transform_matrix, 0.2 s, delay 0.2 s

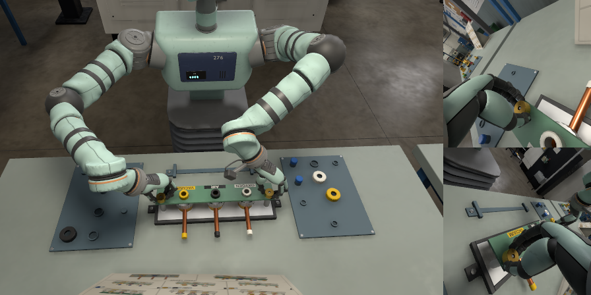R 551 -144 80, 0 0 -100, -40 92 0, 18, tips 13 23 104, 20 54 105, 5 54 105. L 553 144 79, 0 0 -100, -35 -94 0, 19, tips 13 -25 104, 20 -56 105, 5 -57 104. Base. Camera 988 -31 771, -65 7 -75, 7 100 2
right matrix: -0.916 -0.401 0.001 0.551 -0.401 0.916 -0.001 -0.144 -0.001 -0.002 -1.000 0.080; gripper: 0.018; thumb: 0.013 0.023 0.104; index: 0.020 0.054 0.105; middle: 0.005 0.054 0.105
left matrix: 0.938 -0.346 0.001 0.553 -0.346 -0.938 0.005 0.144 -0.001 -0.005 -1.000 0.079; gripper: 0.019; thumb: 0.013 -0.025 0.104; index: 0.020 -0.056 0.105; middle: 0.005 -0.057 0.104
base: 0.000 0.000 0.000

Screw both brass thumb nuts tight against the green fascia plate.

right matrix: -0.967 -0.254 0.000 0.549 -0.254 0.967 -0.001 -0.143 0.000 -0.001 -1.000 0.081; gripper: 0.003; thumb: 0.013 0.039 0.099; index: 0.019 0.049 0.104; middle: 0.005 0.049 0.103
left matrix: 0.875 -0.484 0.000 0.553 -0.484 -0.875 0.006 0.144 -0.003 -0.005 -1.000 0.079; gripper: 0.004; thumb: 0.014 -0.035 0.101; index: 0.019 -0.050 0.103; middle: 0.005 -0.055 0.103
